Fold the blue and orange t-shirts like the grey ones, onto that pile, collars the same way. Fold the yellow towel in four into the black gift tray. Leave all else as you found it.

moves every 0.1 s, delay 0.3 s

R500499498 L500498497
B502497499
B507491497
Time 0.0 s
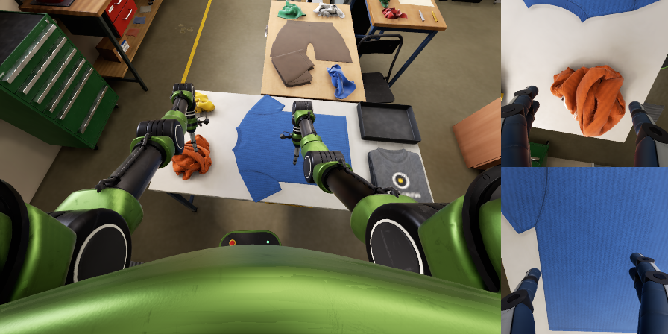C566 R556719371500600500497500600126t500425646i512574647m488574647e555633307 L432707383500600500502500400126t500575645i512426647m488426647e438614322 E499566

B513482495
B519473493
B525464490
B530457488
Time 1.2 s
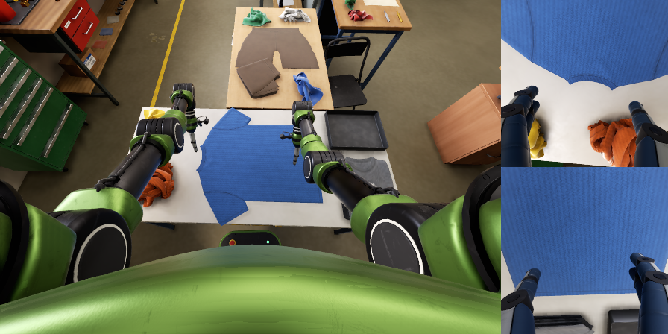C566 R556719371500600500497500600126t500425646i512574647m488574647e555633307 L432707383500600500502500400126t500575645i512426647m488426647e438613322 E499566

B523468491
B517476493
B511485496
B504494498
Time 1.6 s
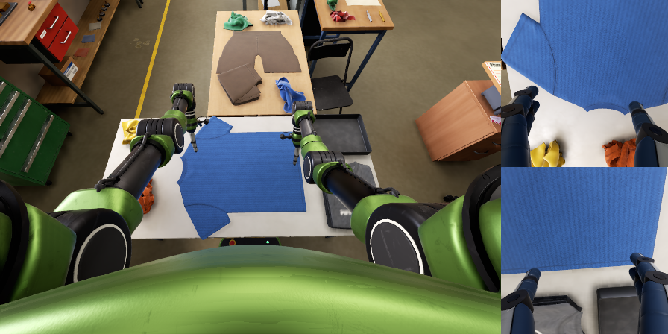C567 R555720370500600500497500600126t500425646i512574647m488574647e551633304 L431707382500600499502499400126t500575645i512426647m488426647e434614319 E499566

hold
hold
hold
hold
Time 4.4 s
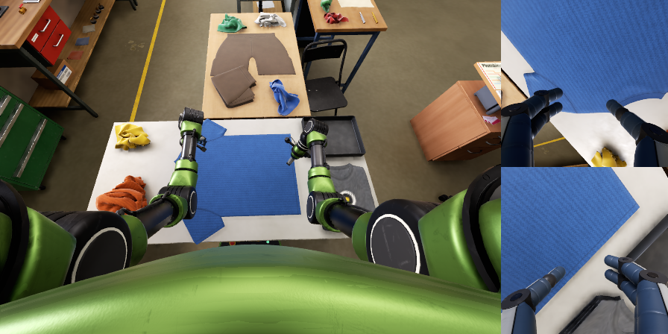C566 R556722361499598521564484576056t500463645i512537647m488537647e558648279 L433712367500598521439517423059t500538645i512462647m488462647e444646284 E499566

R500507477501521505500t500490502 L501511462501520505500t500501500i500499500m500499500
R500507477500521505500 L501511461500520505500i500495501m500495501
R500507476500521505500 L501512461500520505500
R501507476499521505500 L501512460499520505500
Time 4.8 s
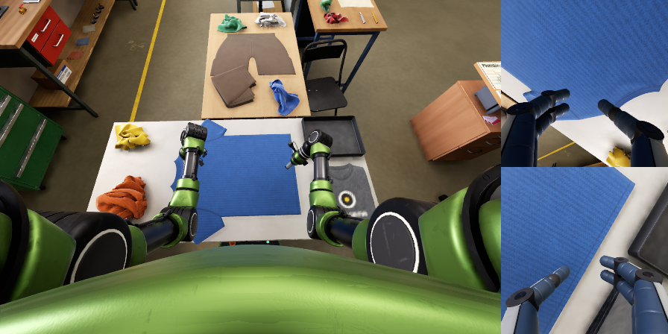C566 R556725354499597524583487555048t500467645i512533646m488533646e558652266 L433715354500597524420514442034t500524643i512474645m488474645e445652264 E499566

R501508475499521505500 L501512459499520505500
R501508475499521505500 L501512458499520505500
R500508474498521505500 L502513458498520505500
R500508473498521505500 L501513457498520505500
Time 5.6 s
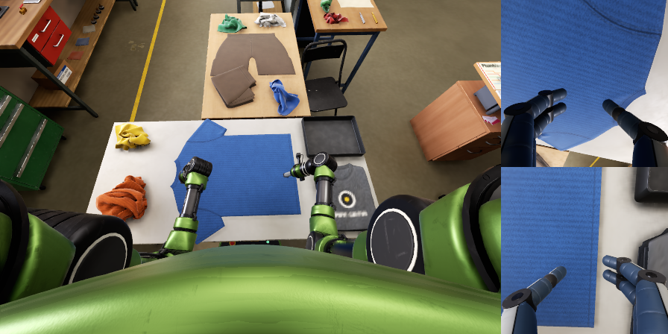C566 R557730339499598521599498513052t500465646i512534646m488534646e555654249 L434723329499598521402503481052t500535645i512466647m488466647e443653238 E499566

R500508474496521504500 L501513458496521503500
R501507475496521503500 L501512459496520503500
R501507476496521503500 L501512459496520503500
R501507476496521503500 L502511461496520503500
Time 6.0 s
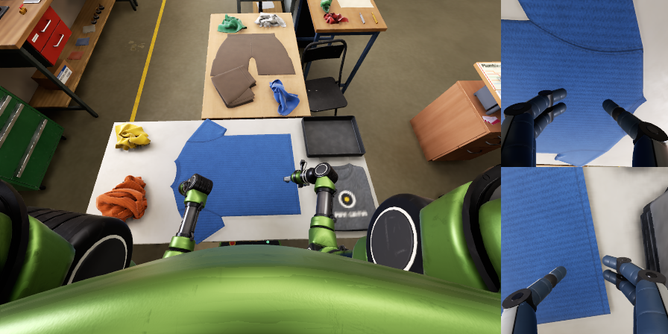C566 R557733331499599517599503488052t500465646i512534646m488534646e552653241 L434728316500599517400499505052t500535645i512466647m488466647e441651224 E499566

R500507477496522502500 L502511462496521502500
R500507478496522502500 L501511463496521502500
R500507479496522502500 L501511464496520502500
R501507479496521502500 L501510466497520502500
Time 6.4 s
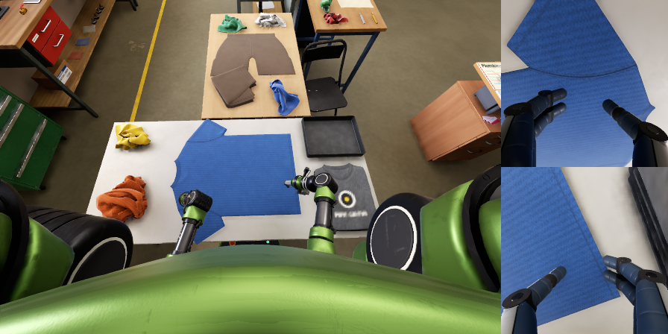C566 R557735323499599513593505464052t500465646i512534646m488534646e550652233 L435732303499599512404496528052t500535645i512466647m488466647e438647213 E499566

R501506480496521501500 L501510467497520501500
R501506481496521501500 L501509469496521501500
R501506483497522501500 L501509471496521501500
R501505484497522501500 L501508473497521501500
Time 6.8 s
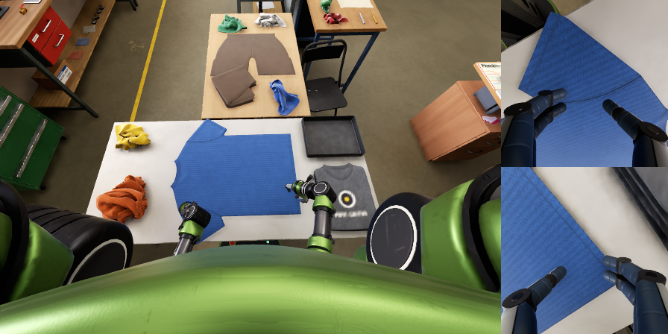C566 R558738316500600508581505442052t500465646i512534646m488534646e547651226 L435735291499600508414495550052t500535645i512466647m488466647e435643203 E499566

R500505485497521501500 L501508475497520500500
R500504487497521500500 L501507478498520500500
R500504488498521500500 L501506480498521500500
R501504490498522500500 L501505482498521500500
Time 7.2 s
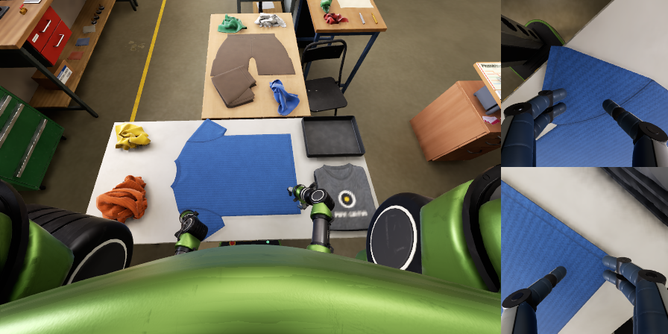C566 R558740310500600504564503423052t500465646i512534646m488534646e545649221 L435738281500600504428497570052t500535645i512466647m488466647e434638196 E499566

R501503492498521500500 L501504485498520500500
R501502493499520500500 L502503489499519500500
R500502495499520500500 L501502493499517500500e554496500
R500501497499520500500 L500501498500512500500e544498503
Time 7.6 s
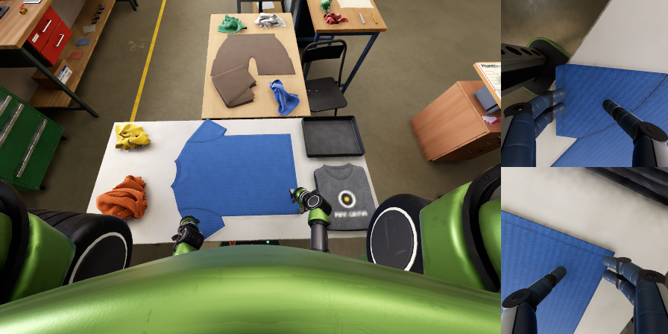C566 R558741306500600501541501409052t500465646i512534646m488534646e546647215 L436741274500600500449500586052t500535645i512466647m488466647e443634189 E499566

R500501498500516500500
hold
hold
hold
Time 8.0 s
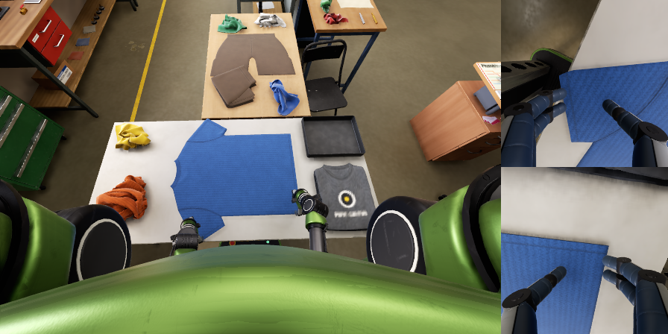C566 R558742305500600500522500402052t500465646i512534646m488534646e547646213 L436741272500600499462501593052t500535645i512466647m488466647e455633189 E499566

hold
hold
R500504502 L500504501500501500500
R500509503499500500500 L500509502
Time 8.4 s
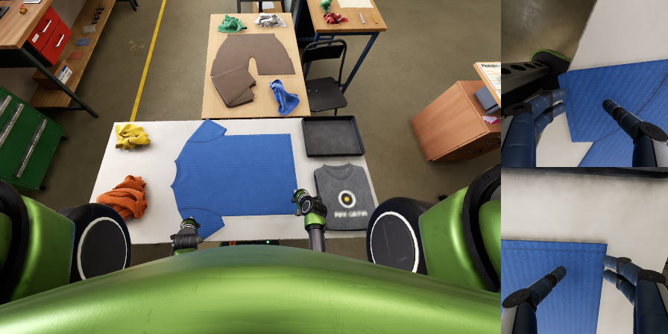C566 R558742304500600500516500401052t500465646i512534646m488534646e549646212 L436741272500600500464500593052t500535645i512466647m488466647e458633190 E499566

R499512504 L500512503501502501500
R499513504 L499513503
R499513504 L499513503500502500500
R500512504 L499512502500502500500
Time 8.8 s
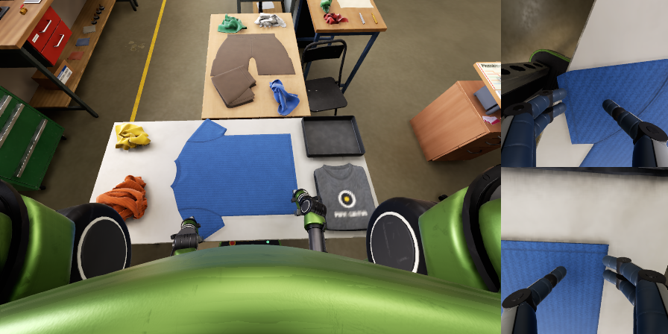C566 R558743305500600500516500401052t500465646i512534646m488534646e549646213 L436743273500600500464500593052t500535645i512466647m488466647e458634191 E499566

R500509503
L500504501
hold
hold
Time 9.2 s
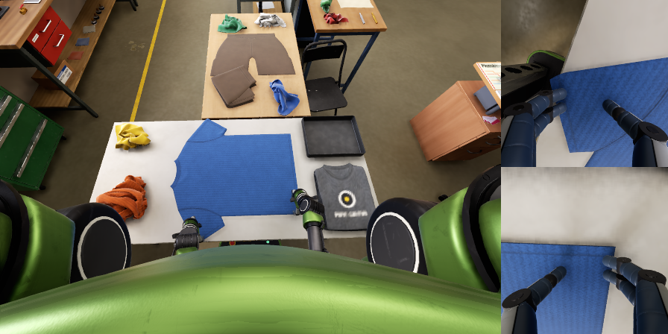C566 R558747306500600499516499401052t500465646i512534646m488534646e550647216 L436747273500600500466500594052t500535645i512466647m488466647e458636193 E499566

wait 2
R500501500 L500501500
R500502500 L500502500
R500503500 L500503500
R500503500 L500504500
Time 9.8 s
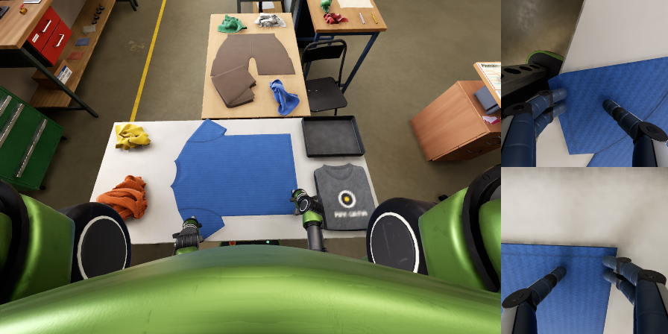C566 R558748306500600499516499401052t500465646i512534646m488534646e550648216 L435748274500600500467500594052t500535645i512466647m488466647e459636194 E499566

R500503500
R500503500 L500503500
L500503500
Rt500499500 Li500499500m500499500
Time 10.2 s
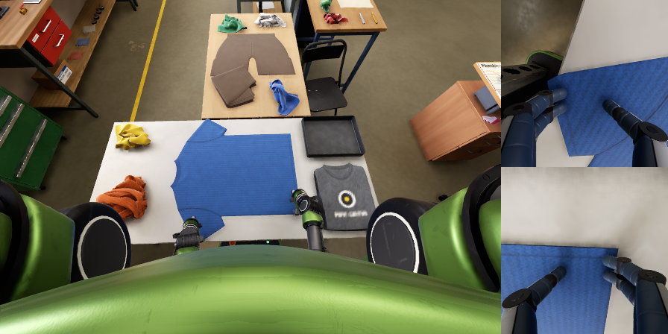C566 R558749306500600500516500401052t500465645i512534646m488534646e550648217 L435749274500600500467499594052t500535645i512466647m488466647e458636194 E499566

Ri500500501
R500502500m500500501
Lt500500501
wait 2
Lm500499501
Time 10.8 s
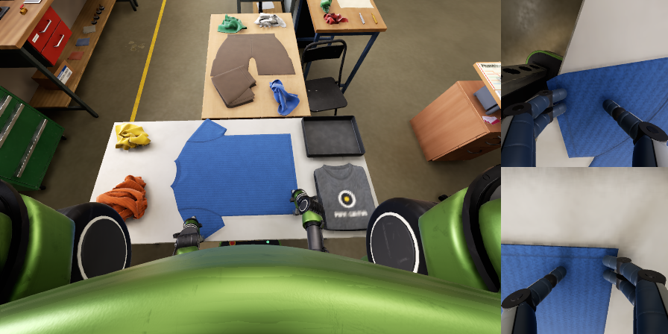C566 R558749307500600500516500401052t500465645i512534647m488534647e550648217 L435749274500600500467500594052t500535646i512466646m488466646e458637195 E499566

Rt500504500i500495500m500495500 Lt500495500i500504501m500504501
R500502502t500505500 L500502501
R499502503i500495500m500495500 L499503502t500495500i500505500m500505500
R499502504t500505500i500495500m500495500 L499502504t500494500i500505500m500505500
R499502504t500505500i500495500m500495500 L498502504t500494500i500505500m500505500
R499502504i500495500m500495500 L498502504t500494500i500505500m500505500
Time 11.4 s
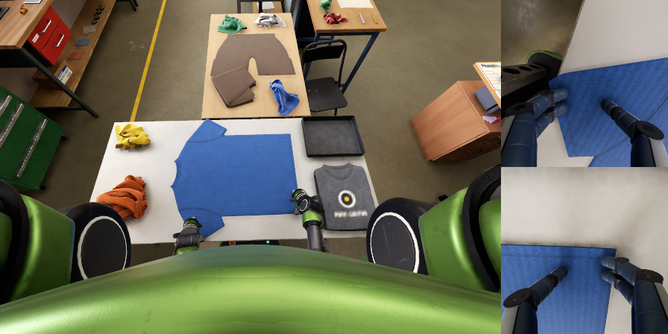C566 R558749307500600500516500401046t500468645i512531646m488531647e550648217 L435749274500600500467500594047t500532646i512468647m488468647e458637195 E499566

R499502503t500504500i500495500m500495500 L498502504t500494500i500505500m500505500
R499502503t500504500i500495500m500495500 L499502504t500494500i500505500m500505500
R499502503t500504500i500496500m500495500 L499502503t500494500i500505500m500505500
R499502503t500504500i500496500m500495500 L499502503t500494500i500505500m500505500
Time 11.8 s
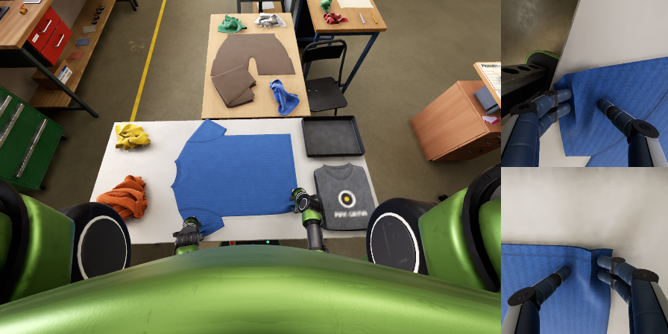C566 R558749308500600500516500401035t500473645i512525646m488525647e550649218 L435749275500600500467499594034t500525646i512474647m488474646e459637196 E499566

R499503503t500504500i500496500m500495500 L498503503t500494500i500505500m500504500
R499502503t500504500i500496500m500495500 L499502503t500494500i500505500m500504500
R499502503t500504500i500496500m500495500 L499502503t500494500i500505500m500504500
R499502503t500504501i500496501m500495500 L499502503t500495500i500505500m500504500
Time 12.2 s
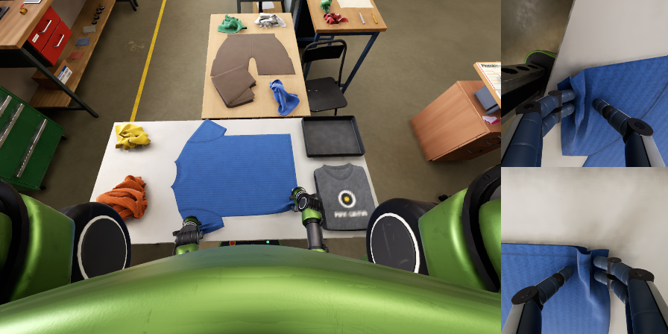C566 R557749309500600500516500401026t500477645i512521646m488520647e551649219 L435749277499600501467499594023t500519646i512479646m488479646e458638196 E499566

R499503503t500504501i500496501m500495500 L499503503t500495500i500505500m500504500
R499503503t500504500i500496500m500495500 L499503503t500495500i500505500m500504500
R499503503t500505500i500495500m500495500 L499502503t500495500i500505500m500504500
R499503503t500505500i500495500m500495500 L499502503t500495500i500505500m500504500
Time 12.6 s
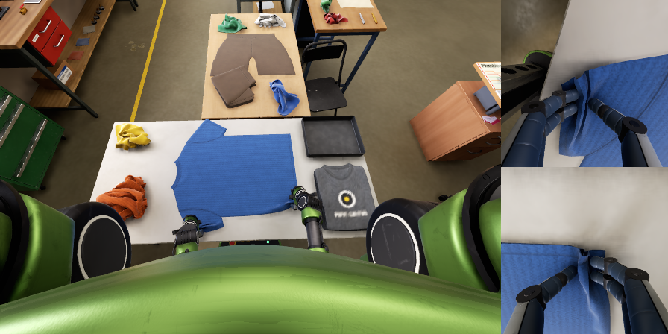C566 R557749311500600500516500401017t500482645i512516646m488515647e551649220 L434749278499600501467499594012t500513646i512485646m488483646e458638197 E499566

Rm500495500 Lt500495500i500505500m500504500
Rt500504500i500496500m500495500 L499503501t500499500i500505500m500505500
Rt500504500i500496500m500495500 Li500506500m500505500
Rt500502500i500495500m500494500 Li500502500m500506500
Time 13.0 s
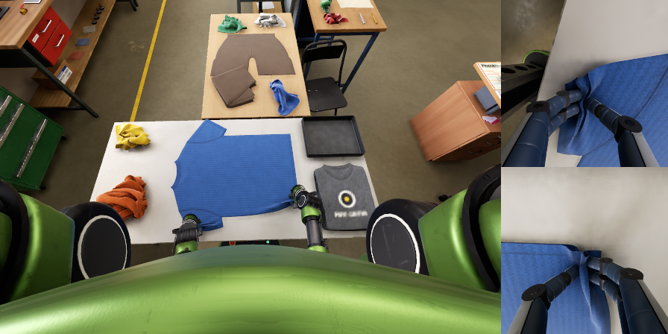C566 R557749312500600500516500401006t500487645i512511646m488510647e551649221 L434749279499600501467499594004t500508646i512489647m488486647e458639198 E499566

R500502499t500499500i500495500m500494500 L500502501i500501499m500506499
Ri500494500m500499499 Lm500506499
R499503500i500494500 Lm500506499
Rt500502499i500496499m500497499 Lm500502499
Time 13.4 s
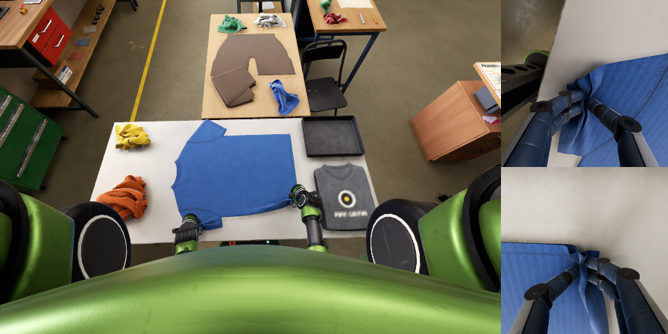C566 R557749312500600500516500401002t500488646i512508647m488507648e551650222 L434749279499600500467499594002t500509646i512491647m488490647e459639198 E499566

Rt500513494i500491495m500488495 Lt500487494i500510496m500510496
Rt500524488i500483490m500479490 Lt500477487i500519491m500518491
Rt500531481i500477486m500474485 Lt500470480i500525487m500525486
Rt500530482m500475486
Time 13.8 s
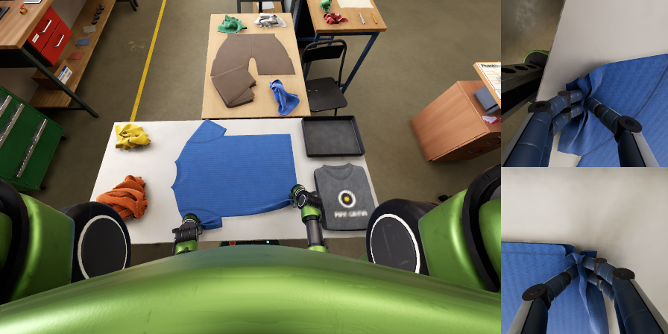C566 R557749312500600500516500401002t500486646i512505647m488507647e551649221 L434749279500600500467499594001t500509646i512490647m488491647e458639198 E499566

hold
hold
hold
hold
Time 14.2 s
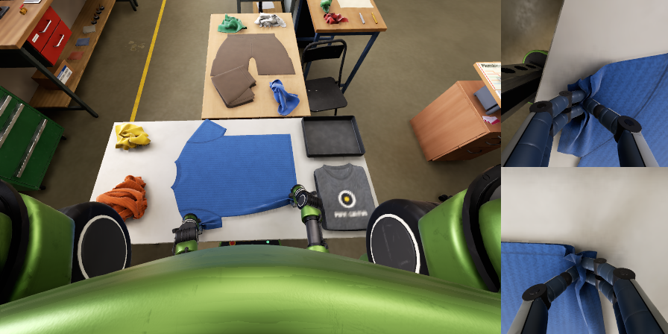C566 R557749312500600500516500401000t500488645i512503646m488504647e551650221 L434749279500600500467499594000t500507645i512492646m488493646e458639198 E499566

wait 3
R500498501499500500500 L499489504499499500500
R500494502497500500500 L499477509498499500500
R500491504496500500500 L499467515497499500500
R500489505495500500500 L499464518497499499500
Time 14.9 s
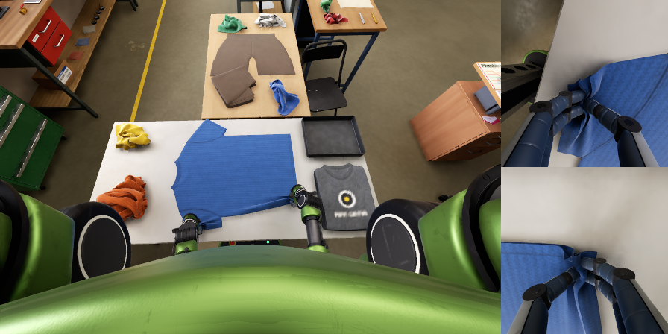C566 R557749312500600500516500401000t500489644i512503646m488504646e551650221 L434749279500600500467499594000t500507645i512492646m488493646e458639198 E499566

R500488506495500500500 L499464520497499499500
R500488506495500499500 L499465522497499500500
R500489506495500499500 L500466525497499500500
R500490507496500500500 L500468528497498500500
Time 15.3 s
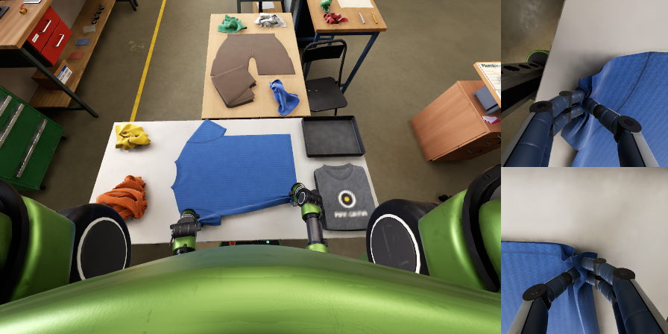C566 R557746313500600495516495401000t500489644i512503646m488504646e552650223 L433739284500600497466502594000t500507645i512492646m488493646e455638196 E499566

R500491507495500500500 L499471530497498500500
R500492508495500500500 L499474531497499500500
R500492509495500500500 L499477533497499500500
R500493509495500500500 L499479534497500500500
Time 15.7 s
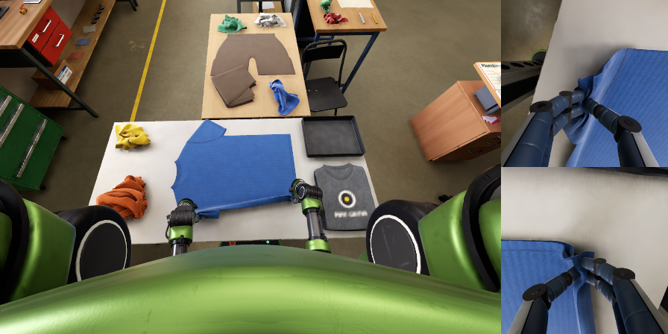C566 R557743315500599490517490402000t500489644i512503646m488504646e553651225 L433728292500600494464506593000t500507645i512492646m488493646e451641200 E499566

R500494509495500500500 L499482535497500500500
R500495509495500500500 L499485536497500500500
R499496509495500500500 L499489537497500500500
R499497509496500500500 L499492538497500500500
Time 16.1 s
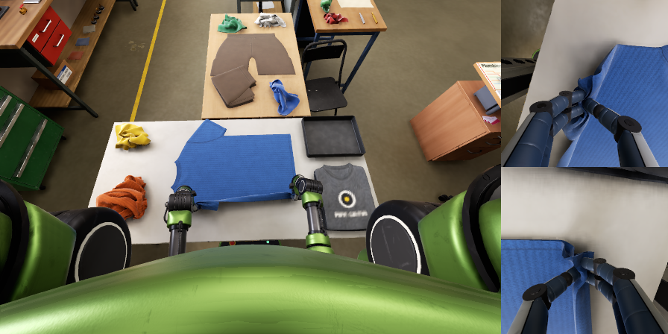C566 R557741317500599485516485403000t500489644i512503646m488504646e553652228 L433721301500600491463508593000t500507645i512492646m488493646e449645206 E499566

R499498509496500500500 L499496538497500500500
R500499509496500500500 L499499538497500500500
R500499509495500500500 L499503537497500500500
R500501509495500500500 L499506537t500472482
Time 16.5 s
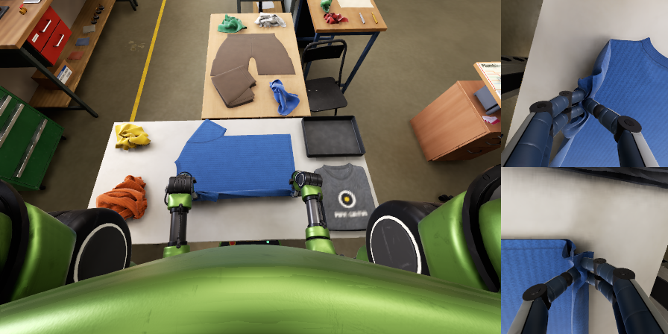C566 R557739320501598479516479404000t500489644i512503646m488504646e554653235 L433717315500599487463512592000t500507644i512492646m488493646e446651222 E499566

R500502509495500500500 L499509536498500500500
R500502509495500500500 L499512535498500500500
R500503508496500500500 L499516534497500500500
R500504508496500500500 L499519532
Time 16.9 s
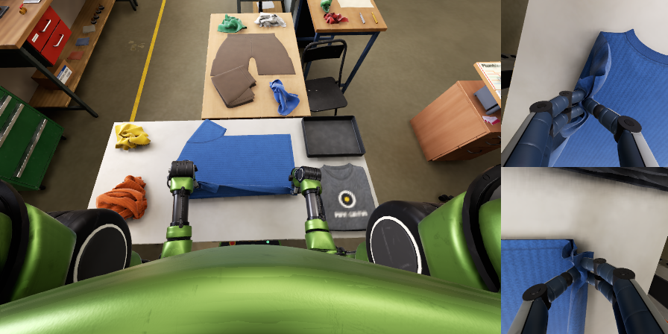C566 R556739323501597474516474405000t500489644i512503646m488504646e554653239 L432718326500599484464515592000t500507644i512492646m488493646e445653233 E499566

R500505507496500500500 L499522530498500500500
R500506507495500500500 L499524529498500500500
R500506505495500499500 L500526527498500500500
R500507506495500499500 L500528525497500500500
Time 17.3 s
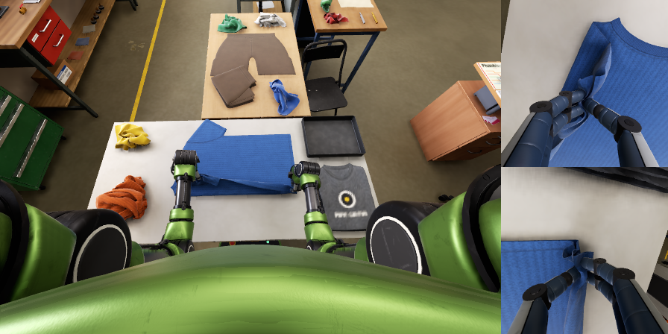C566 R556740326501595469516469406000t500489644i512503646m488504646e554654245 L432723337500598481464518591000t500507644i512492646m488493646e444654246 E499566

R500508505496500500500 L500530522
R500508505496500500500 L499531520498500499500
R500508503496500500500 L499533517498500499500
R500508503496500500500 L499531514498500500500
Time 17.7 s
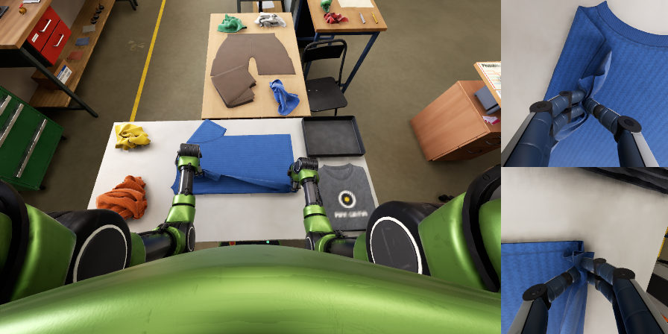C566 R556742328501593464516464408000t500489644i512503646m488504646e555654251 L432732347500597477464521591000t500506644i512492646m488493646e443653259 E499566

R500506502497500500500 L500522509
hold
hold
L500500499
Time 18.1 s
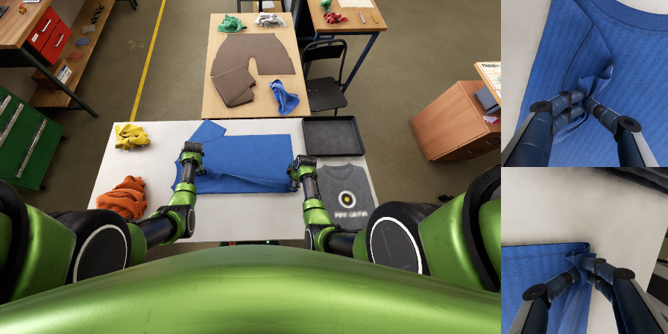C566 R556746330501591459516459410000t500489644i512503646m488504646e555653258 L432744353501597474464525590000t500506644i512492646m488493646e443649274 E499566

R500499498
hold
hold
R500499501 L500499501
